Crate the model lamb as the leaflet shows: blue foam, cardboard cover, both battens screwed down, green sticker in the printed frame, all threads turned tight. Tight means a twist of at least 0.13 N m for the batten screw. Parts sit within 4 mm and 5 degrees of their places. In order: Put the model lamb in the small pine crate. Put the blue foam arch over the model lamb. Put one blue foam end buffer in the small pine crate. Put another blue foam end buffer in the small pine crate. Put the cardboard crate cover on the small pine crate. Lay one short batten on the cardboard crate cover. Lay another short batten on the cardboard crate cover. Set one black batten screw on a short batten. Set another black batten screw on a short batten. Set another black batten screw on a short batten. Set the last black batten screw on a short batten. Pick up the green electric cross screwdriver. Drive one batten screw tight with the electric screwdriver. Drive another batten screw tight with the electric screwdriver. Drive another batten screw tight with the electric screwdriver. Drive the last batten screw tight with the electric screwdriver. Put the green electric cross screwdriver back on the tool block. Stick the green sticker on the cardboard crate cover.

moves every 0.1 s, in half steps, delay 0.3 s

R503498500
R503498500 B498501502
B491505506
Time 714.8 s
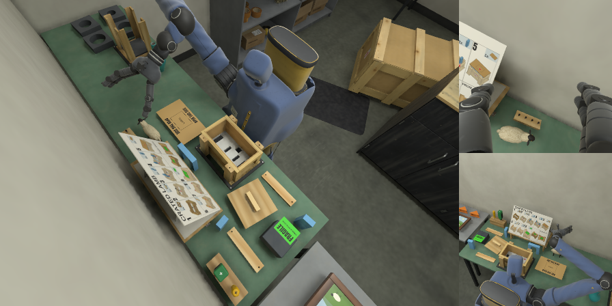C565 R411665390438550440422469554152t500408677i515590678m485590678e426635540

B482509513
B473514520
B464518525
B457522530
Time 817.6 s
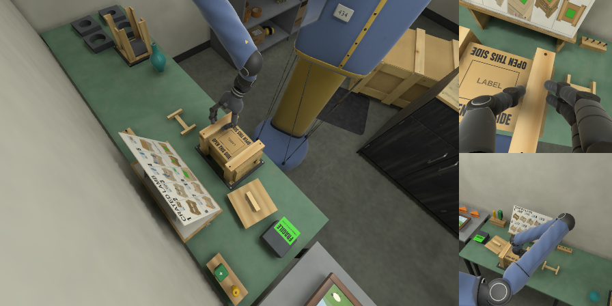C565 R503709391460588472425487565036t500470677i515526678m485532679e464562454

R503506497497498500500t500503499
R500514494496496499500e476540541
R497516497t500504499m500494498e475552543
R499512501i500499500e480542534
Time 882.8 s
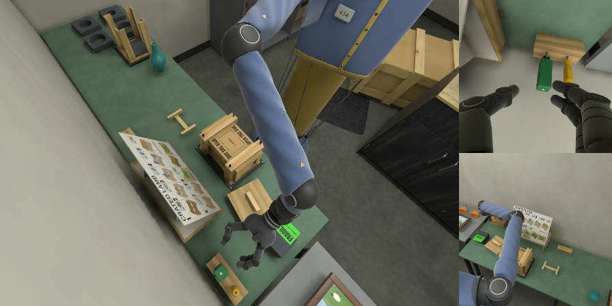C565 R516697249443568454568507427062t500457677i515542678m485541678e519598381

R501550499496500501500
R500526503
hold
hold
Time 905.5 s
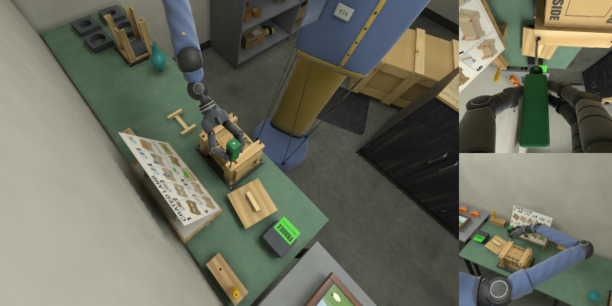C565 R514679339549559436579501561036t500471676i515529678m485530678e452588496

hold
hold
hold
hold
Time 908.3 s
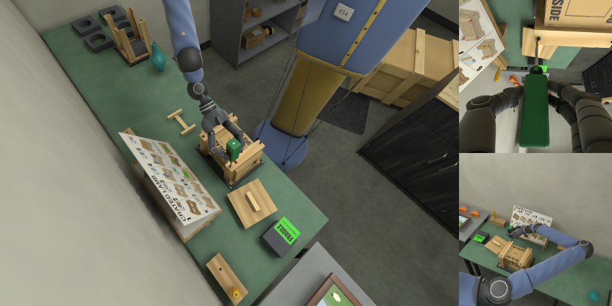C565 R514679339549559436579501561036t500471676i515529678m485530678e452588496

R504498501
R504492501e500492500
R504492501501496499500
R504492501500488500500
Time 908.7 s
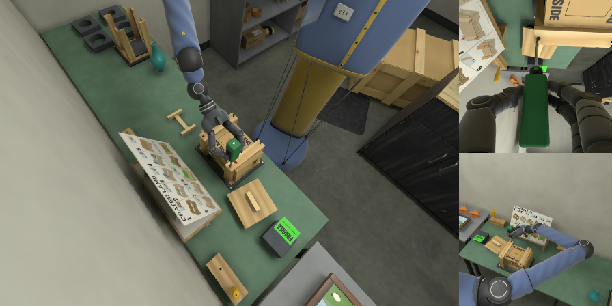C565 R514679339549559436579501561036t500471676i515529678m485530678e452588496

R501492501500486500500
R501492501501488499500
R504494501501504499500
R506496503500518500500
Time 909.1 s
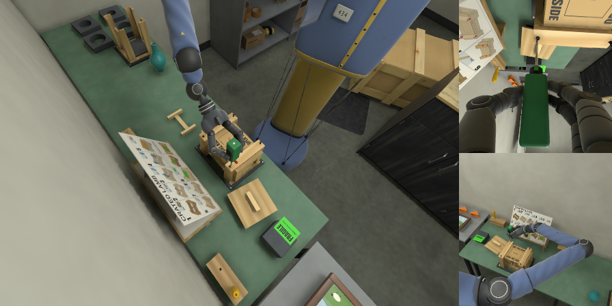C565 R514679339551560438577500564036t500471676i515529678m485530678e452587494

R506500506500516500500
R503500503
R504504501
R504506499
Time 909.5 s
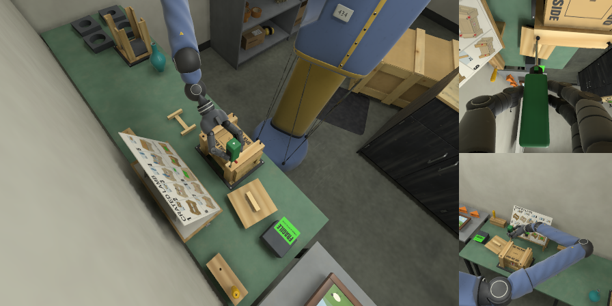C565 R514678339550560437578500563036t500471676i515529678m485530678e452587495

R504506501
R503508503
hold
R503508503503500500500
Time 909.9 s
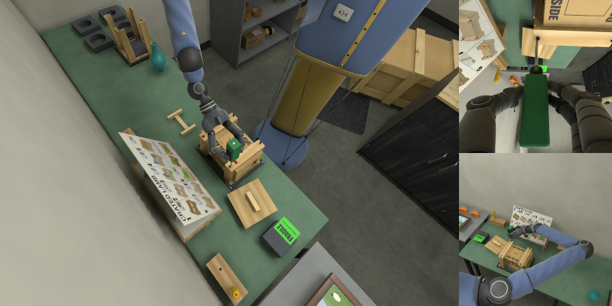C565 R514679339549559436580500560036t500471676i515529678m485530678e452588496

hold
hold
hold
hold
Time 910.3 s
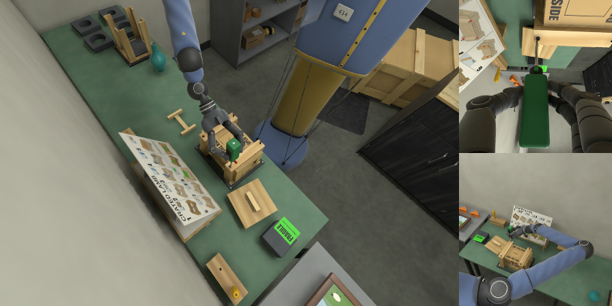C565 R514679339549559436580500560036t500471676i515529678m485530678e452588496

hold
hold
hold
hold
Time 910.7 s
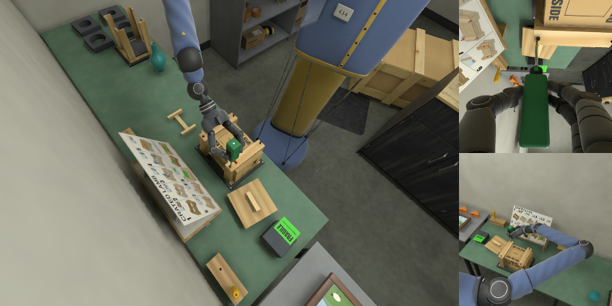C565 R514679339549559436580500561036t500471676i515529678m485530678e452588495

hold
Rt500520493i500483494
hold
hold
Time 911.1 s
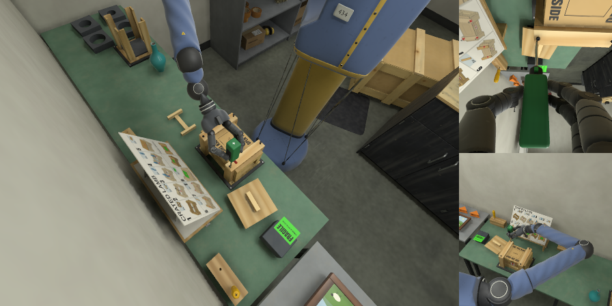C565 R514679339549559436580500561036t500471676i515529678m485530678e452588496

hold
hold
hold
hold
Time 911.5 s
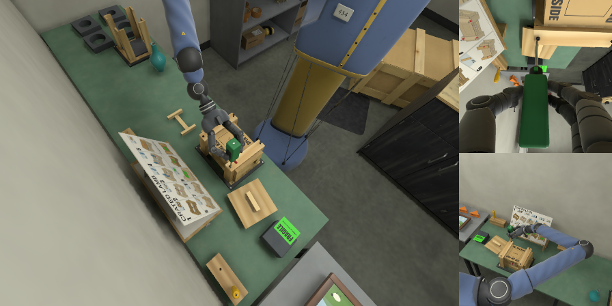C565 R514679339549559436580500561036t500470676i515528678m485529678e452588495

hold
hold
hold
hold
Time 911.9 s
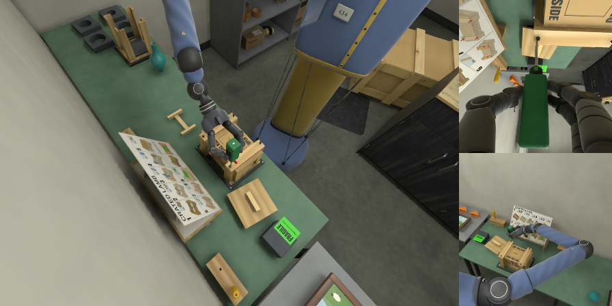C565 R514679339549559436580500561036t500470676i515528678m485529678e452588495

hold
hold
hold
hold
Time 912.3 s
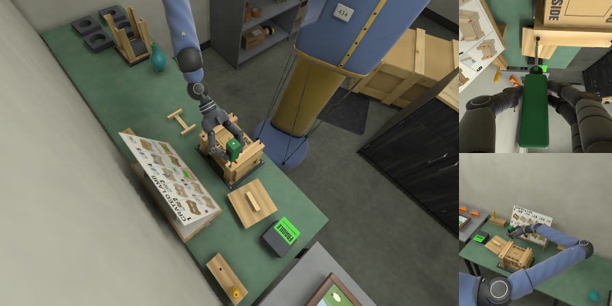C565 R514679339549559436580500561036t500470676i515528677m485529678e452588496

hold
hold
hold
hold
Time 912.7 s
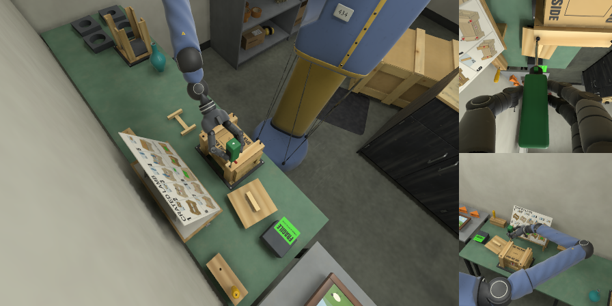C565 R514679339549559436580500561036t500470676i515528677m485529678e452588495

hold
hold
hold
hold
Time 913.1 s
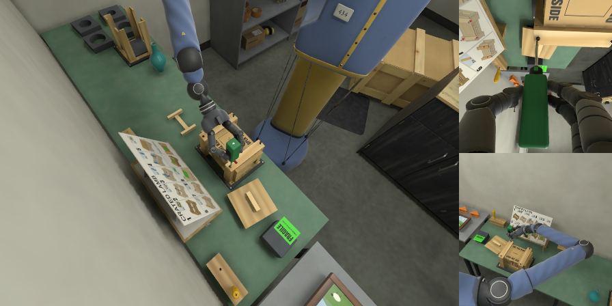C565 R514679339549559436580500561036t500470676i515528677m485529678e452588495

hold
hold
hold
hold
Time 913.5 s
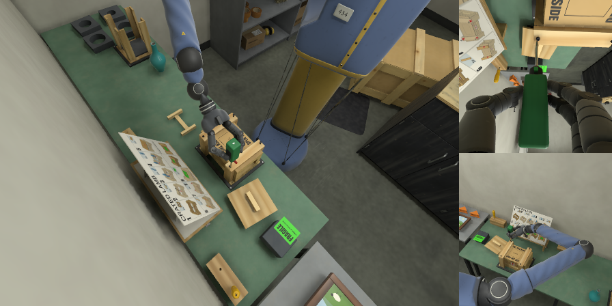C565 R514679339549559436580500561036t500470676i515528677m485529678e452588495

hold
hold
hold
hold
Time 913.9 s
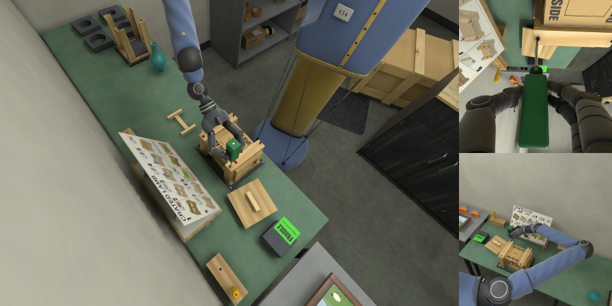C565 R514679339549559436580500561036t500470676i515528677m485529678e452588495

hold
hold
hold
hold
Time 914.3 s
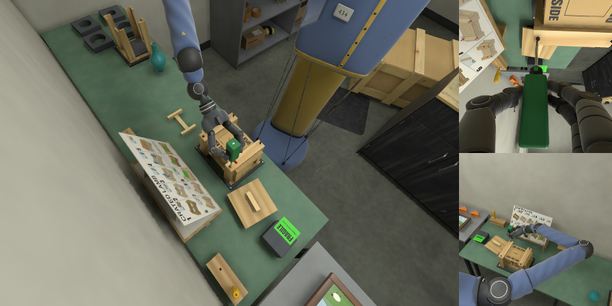C565 R514679339549559436580500561036t500470676i515528677m485529678e452588495

hold
hold
hold
hold
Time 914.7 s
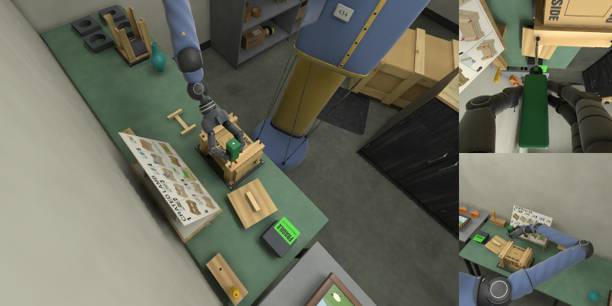C565 R514679339549559436580500561036t500470676i515528677m485529678e452588495

hold
hold
hold
hold
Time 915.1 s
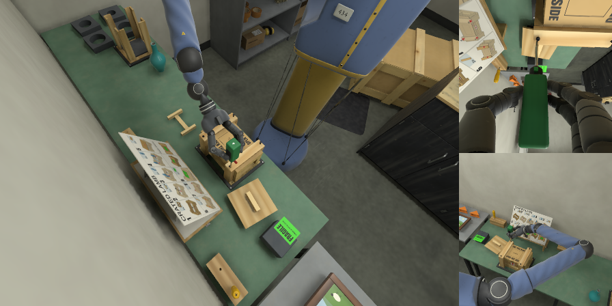C565 R514679339549559436580500561036t500470676i515528677m485529678e452588495

hold
hold
hold
hold
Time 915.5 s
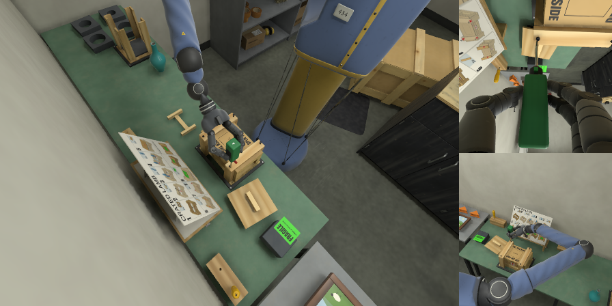C565 R514679339549559436580500561036t500470676i515528677m485529678e452588495

hold
hold
hold
hold
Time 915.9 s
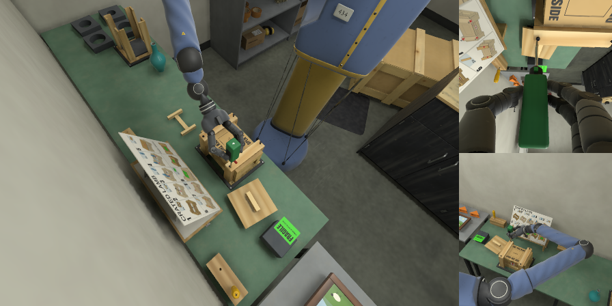C565 R514679339549559436580500561036t500470676i515528677m485529678e452588495

hold
hold
hold
hold
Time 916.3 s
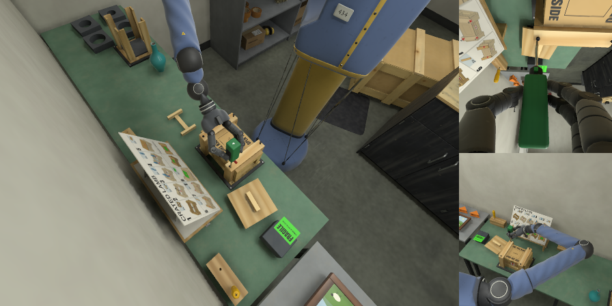C565 R514679339549559436580500561036t500470676i515528677m485529678e452588496

hold
hold
hold
hold
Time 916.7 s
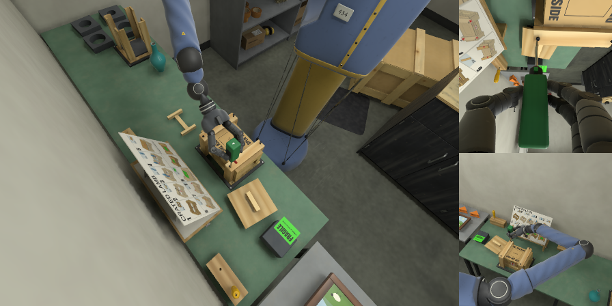C565 R514679339549559436580500561036t500470676i515528677m485529678e452588495

hold
hold
R504498501
R504490501
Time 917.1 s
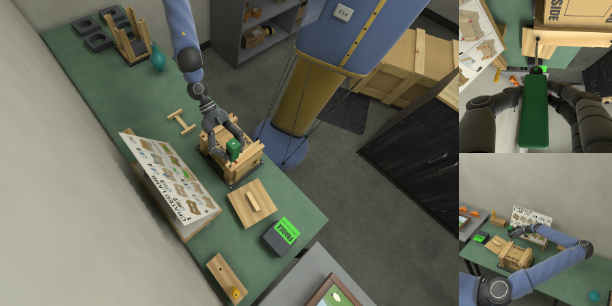C565 R514679339549559436580500561036t500470676i515528677m485529678e452588496

R504480501
R503472503e501488504
R503470506e500484508
R501474507
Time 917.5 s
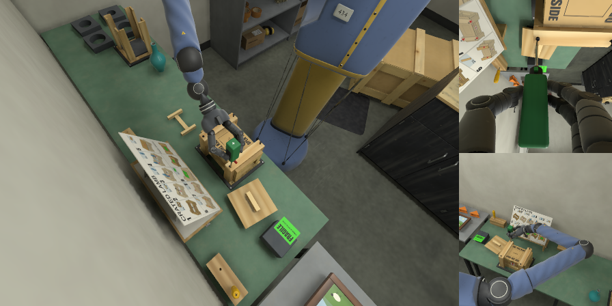C565 R514679339549560436580500560036t500470676i515528677m485529678e452588495

R500484506
hold
hold
R503496500
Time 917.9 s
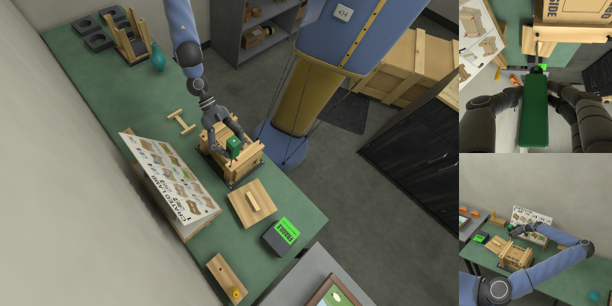C565 R514674340549560436580500560036t500470676i515528677m485529678e452585497

hold
R506498497501500504500
R507502493504500507500
R508506494504500504500
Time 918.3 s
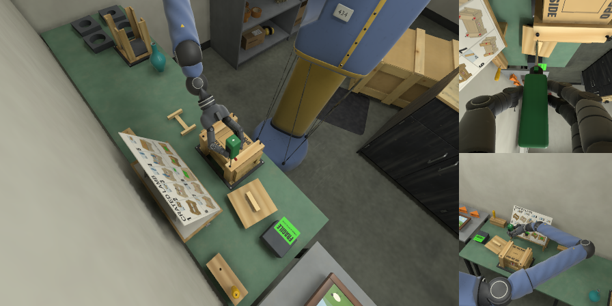C565 R513674340549560436580499560036t500470676i515528677m485529678e452585497

R506508497
R501508501
R503506503
R503506503
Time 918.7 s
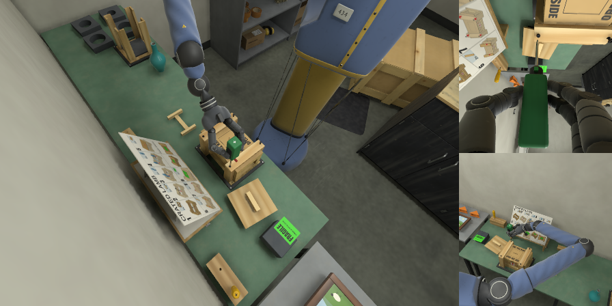C565 R514675339547563438580500560036t500470676i515528677m485529678e452584494

R504508501
R504508501
R504508501
R501510501
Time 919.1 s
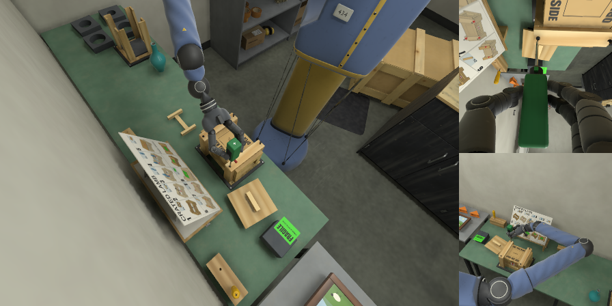C565 R514677339547563438580500560036t500470676i515528677m485529678e452585494

R501512501i500484496m500481494
hold
R503514503
hold
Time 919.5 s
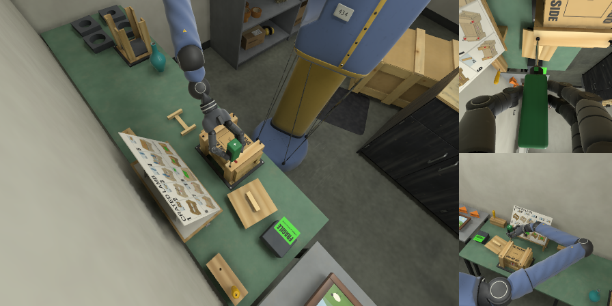C565 R514678339547562438580500560036t500470676i515528677m485529678e452585494

hold
Rt500522492m500483495
hold
hold
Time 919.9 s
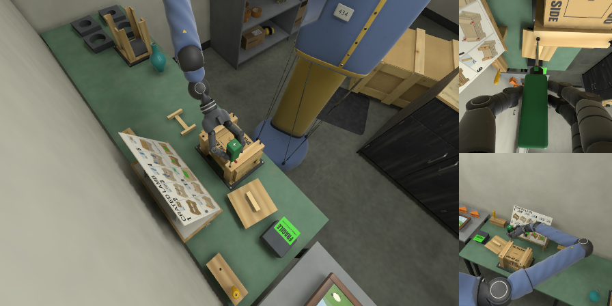C565 R514679339547562438580500561036t500470676i515528677m485529677e452586494

hold
hold
R503500500
R503494500
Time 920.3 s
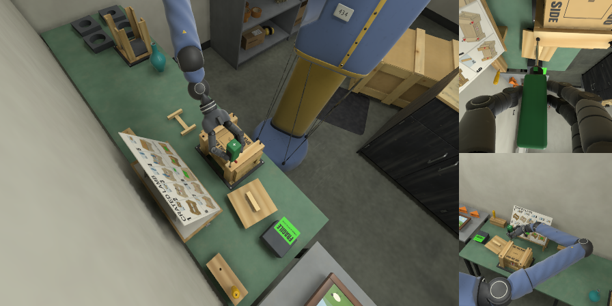C565 R514679339548562438579500561036t500470676i515528677m485529677e452586493

R503492500501498501500
R503492500500492500500
R503492500500490500500
R503492500500490500500
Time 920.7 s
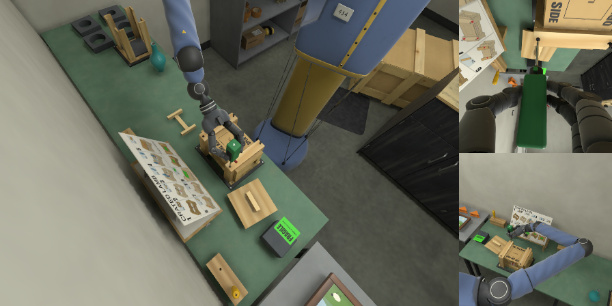C565 R514679339548563439579500562036t500469676i515527677m485529677e452586493

R503490500
R501490501500498500500
R503484503e500492503
R503478503e501488501
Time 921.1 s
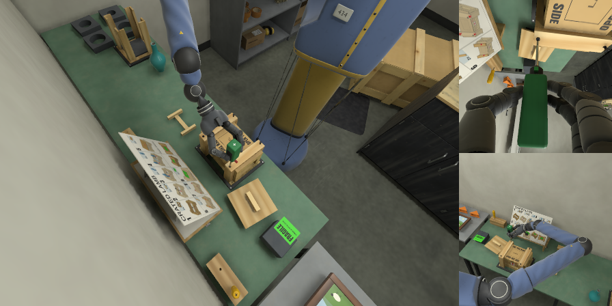C565 R514678339553563443573500568036t500470676i515528677m485529677e452585491

R506466503
R513458510500502500500
R540464531500504500500
R565478550500506500500
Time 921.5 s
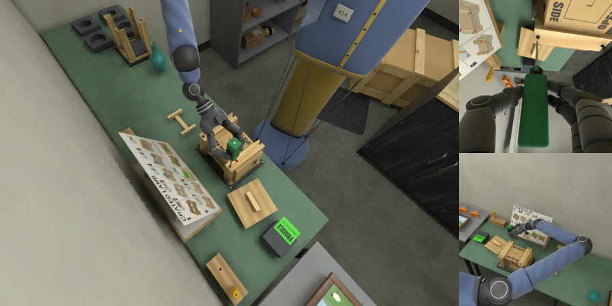C565 R514676339553563443573500569036t500470676i515528678m485529677e452583491

R581488563500508500500e500504542
R587496566500508500500
R588498567500506500500
R587500566501506499500
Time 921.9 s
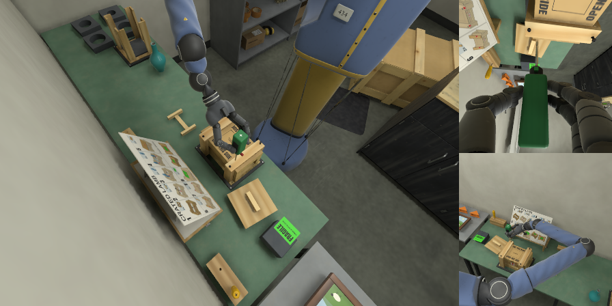C565 R519670343552563442574500567036t500470676i515528678m485529677e452582498

R581498563500506497500e502512533
R574498556499506499500e500506528
R560498545500504500500
R541498532
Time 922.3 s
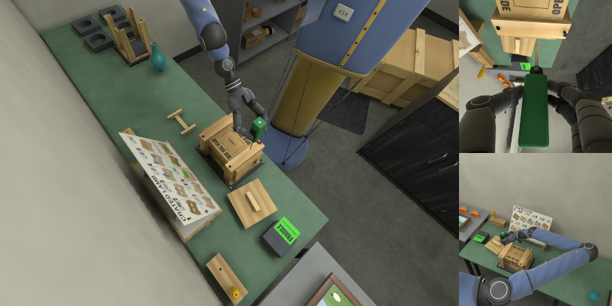C565 R539670359548563439579500562036t500470676i515528678m485529678e452584505

R523498517501500499500
hold
hold
hold
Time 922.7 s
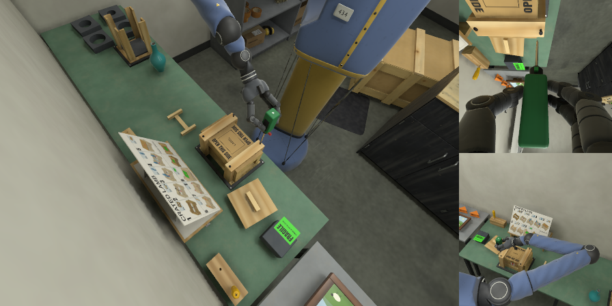C565 R551670368546563437581500559036t500470676i515528678m485529678e452585508

R500506503501500501500
R500514506
R501518504
R501516501
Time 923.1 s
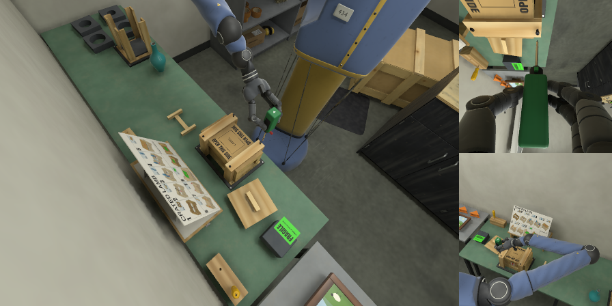C565 R552670369546563437581499559036t500470676i515528678m485529678e452585508

R501512501
R503508503500500503500
R504508501
R504508501
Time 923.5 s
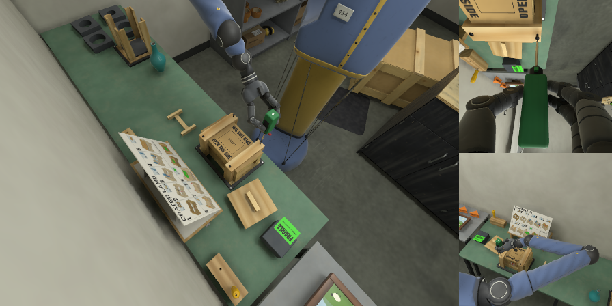C565 R551674369546563438581499559036t500470676i515528678m485529678e452587508

R503508503
R503508503
R503510500
R503510500
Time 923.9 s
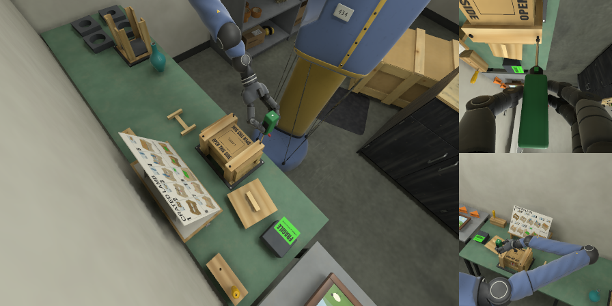C565 R551676369545564438581500559036t500470676i515529678m485529677e452587507

hold
R503510503
R503510503
R504510501
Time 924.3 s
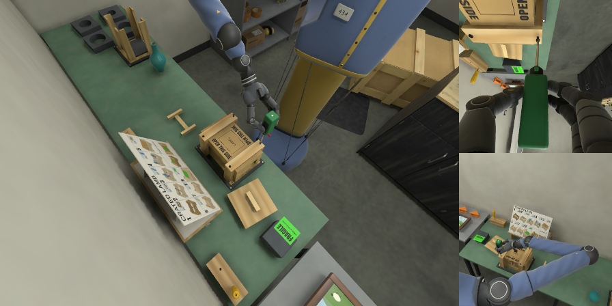C565 R551676369545563437581500559036t500470676i515529678m485529677e452588507

R504510501
R504510501
hold
R503510503
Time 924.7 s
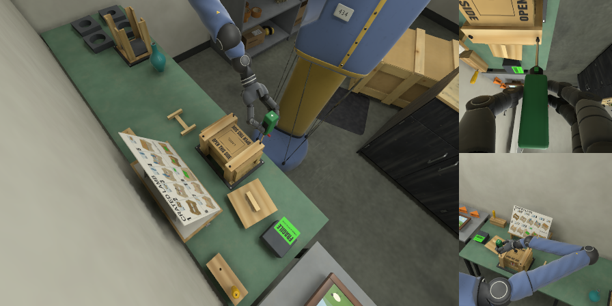C565 R551677369545563437581500559036t500470676i515529678m485529677e452588507

hold
R504510501
hold
R503510500
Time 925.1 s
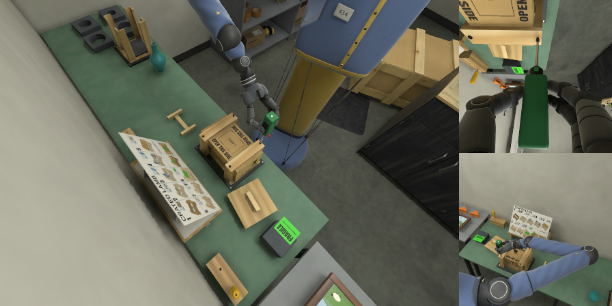C565 R551677369545563437581500559036t500470676i515529678m485529677e452588507

hold
hold
R503508503
R504508501
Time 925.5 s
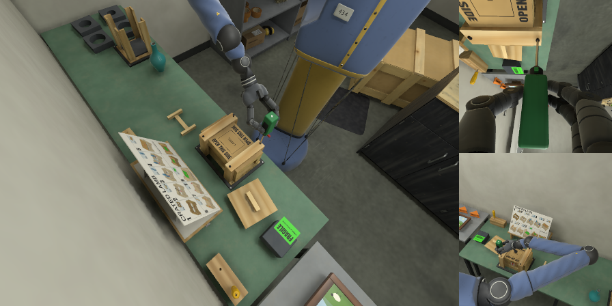C565 R551678369545563437581500559036t500470676i515529678m485529677e452588507

R504508501
R503508500
R503508500
R504508501
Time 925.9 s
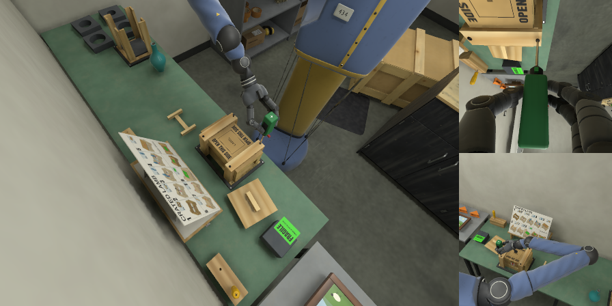C565 R551678369545564438581500559036t500470676i515529678m485529677e452589507

R503508503
R503510503e500498503
Rt500521493i500483495
hold
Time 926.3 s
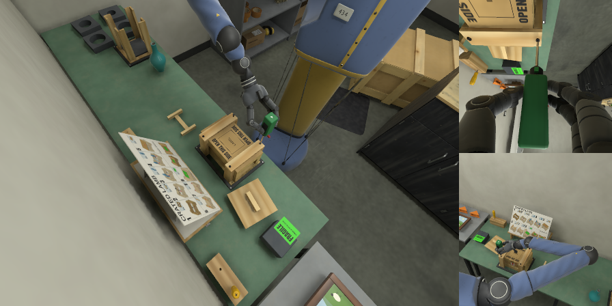C565 R551679369545564438581500559036t500470676i515529678m485529677e452589507

R503510500
hold
hold
hold
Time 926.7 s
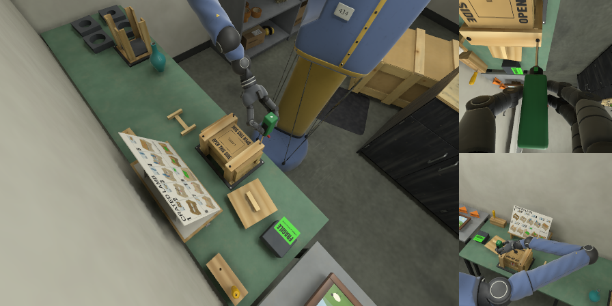C565 R551679370546563438581500559036t500470676i515528677m485529677e452588506

hold
Rt500523492i500486496m500484497
hold
hold
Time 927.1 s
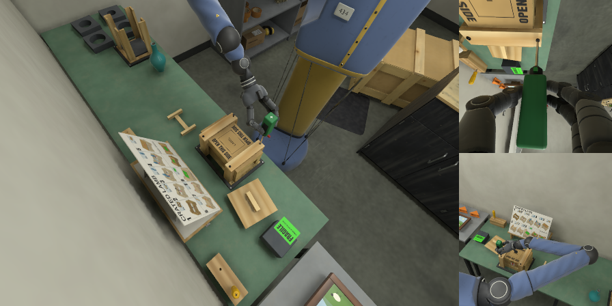C565 R551679370546563438580500560036t500469676i515527677m485529677e452588506

hold
R503502500
R503496500
R503494500501500499500
R501494501501494499500
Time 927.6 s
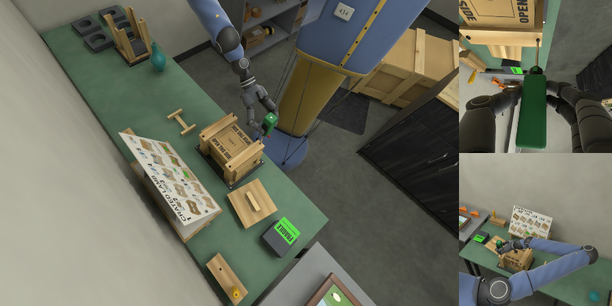C565 R551679369546563438580501560036t500469677i515527677m485529677e452588506

R501494501500490500500
R503494500500490500500
R503492500
R503490500
